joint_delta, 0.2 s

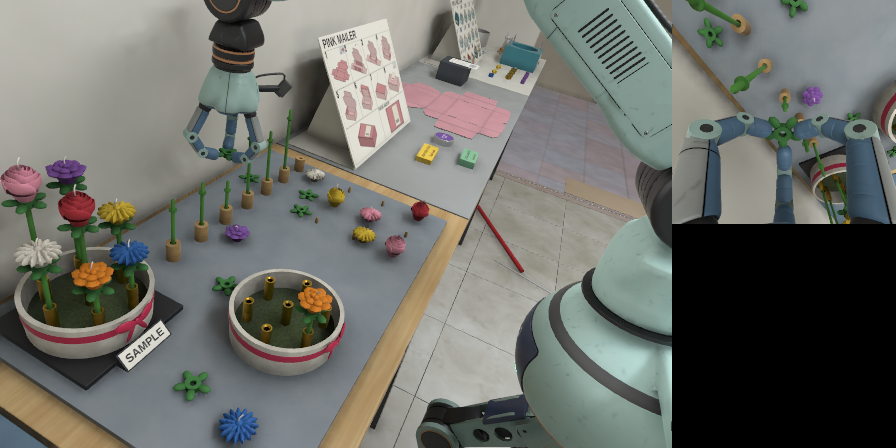R joints -5 40 72 0 59 -113, 591 54 138, 1 1 -100, -48 88 0, 27, tips 0 -23 133, 18 10 132, -18 11 132. Torso joints 249. Base. Camera 186 638 512, 26 -79 -55, -89 -42 18

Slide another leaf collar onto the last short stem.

R505502512501490490485t500504498i495499497m506496497 B500500500
